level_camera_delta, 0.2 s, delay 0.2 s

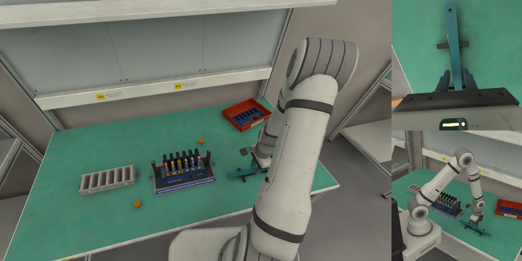R 279 742 451, 0 100 -1, -23 1 97, 33. Base. Camera 775, 0 73 68, 100 0 0

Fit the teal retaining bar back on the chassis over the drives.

R500509501500500500500 B500500500
